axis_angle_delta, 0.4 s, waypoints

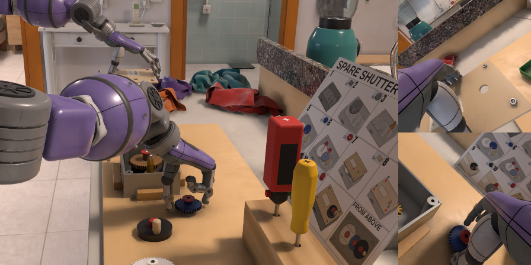R 562 -125 30, 0 0 -100, 97 26 0, 37, tips 15 11 125, 15 82 125, 6 44 71, -10 40 63. L 500 430 132, 11 -4 -99, -99 0 -11, 96, tips 15 16 120, 21 -112 120, 4 -113 121, -12 -112 119. Base. Camera 414 -905 445, 19 92 -33, 98 -19 3

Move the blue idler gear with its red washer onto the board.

right position: 0.0 0.0 0.5; gripper: 3.7; thumb: 0.0 0.0 0.0; index: 0.0 0.1 0.0; middle: 0.0 0.0 0.3; ring: 0.0 0.0 0.3
left position: 0.0 0.0 0.0; thumb: -0.1 -0.9 0.2; index: 0.0 1.1 0.4; middle: 0.0 0.3 0.0; ring: 0.0 0.7 0.2
base: 0.0 0.0 0.0
